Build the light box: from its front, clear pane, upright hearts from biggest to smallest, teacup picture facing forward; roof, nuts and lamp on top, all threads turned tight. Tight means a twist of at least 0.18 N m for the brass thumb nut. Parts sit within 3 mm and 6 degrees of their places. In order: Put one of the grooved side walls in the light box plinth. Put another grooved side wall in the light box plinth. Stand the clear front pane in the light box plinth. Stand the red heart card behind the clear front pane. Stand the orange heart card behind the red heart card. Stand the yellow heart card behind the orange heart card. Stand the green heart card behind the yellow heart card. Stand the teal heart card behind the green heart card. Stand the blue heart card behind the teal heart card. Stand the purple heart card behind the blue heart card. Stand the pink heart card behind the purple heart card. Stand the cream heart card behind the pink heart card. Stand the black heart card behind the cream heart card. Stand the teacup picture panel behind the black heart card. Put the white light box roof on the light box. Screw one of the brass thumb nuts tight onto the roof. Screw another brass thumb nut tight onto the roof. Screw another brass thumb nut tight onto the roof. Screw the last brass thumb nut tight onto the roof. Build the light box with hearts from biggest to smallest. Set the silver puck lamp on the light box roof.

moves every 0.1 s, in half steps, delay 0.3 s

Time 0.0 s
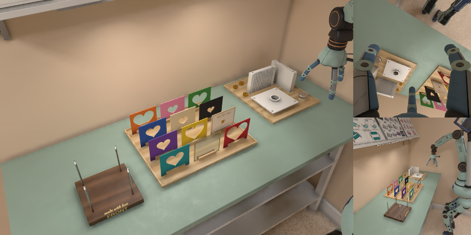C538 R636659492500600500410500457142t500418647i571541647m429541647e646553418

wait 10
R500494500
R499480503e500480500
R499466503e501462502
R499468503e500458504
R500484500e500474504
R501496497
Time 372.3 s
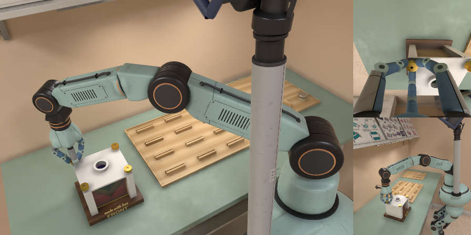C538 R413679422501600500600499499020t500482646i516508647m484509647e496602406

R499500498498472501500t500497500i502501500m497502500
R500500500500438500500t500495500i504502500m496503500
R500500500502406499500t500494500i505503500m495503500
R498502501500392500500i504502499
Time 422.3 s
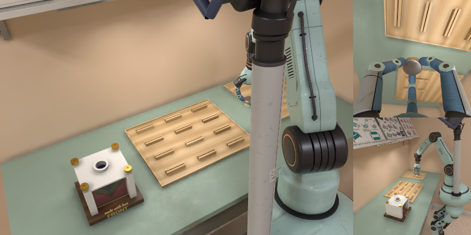C538 R568682501500600500481500598037t500475646i523513646m476514646e572559440

R401490439498466501500
R398490438498466501500
R395490435499466503500
R398490438499466503500
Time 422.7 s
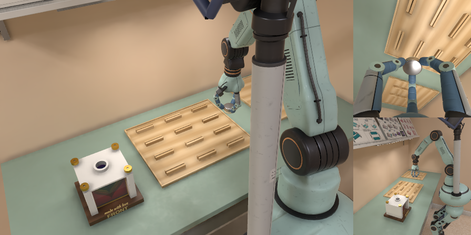C538 R543679486500600500453500588037t500475646i523513646m476514646e563554429

R400488437498466501500
R397488436498466501500
R395490436499468503500
R395490436499468503500
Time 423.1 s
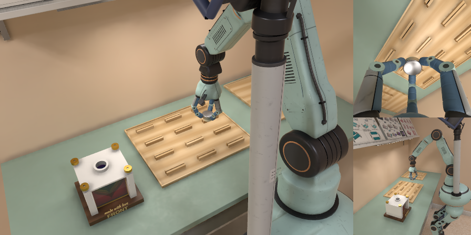C538 R521677471500600500432500573037t500475646i523513646m476514646e556552423

R397490436500468500500
R397490436500468500500
R397490436499470503500
R397490436499470503500
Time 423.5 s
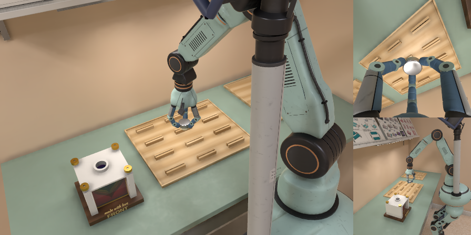C538 R501675459500600500418500557037t500475646i523513646m476514646e551553419

R398490438498470501500
R398490438498472501500
R397490436498474501500
R399490435499476503500
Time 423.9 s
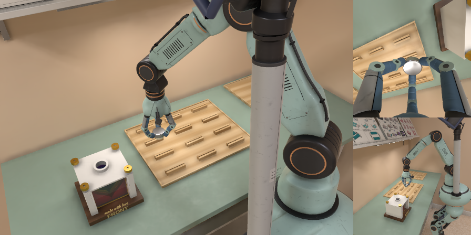C538 R477672444501600500406501534037t500475646i523513646m476514646e538557415

R400490437499476503500
R400490437501478502500
R405492439500480500500
R422492450498484501500
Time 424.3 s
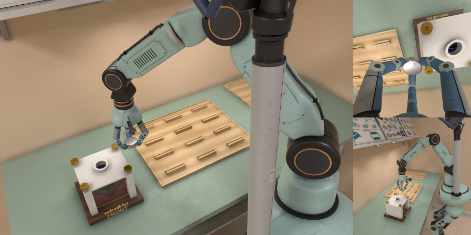C538 R457670431500600500402500518037t500475646i523513646m476514646e529561412

R442494464499490503500
R470496481t500509497i490495496m511492495
Rt500507498i492496497m509493496
hold
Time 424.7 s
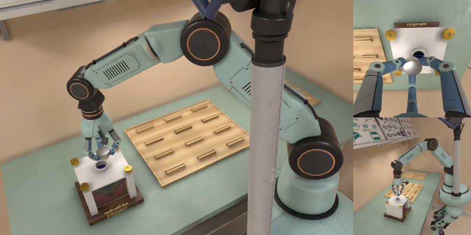C538 R437668419501600500400501504037t500475646i523513646m476514646e515572406

hold
Rm509494496
hold
hold
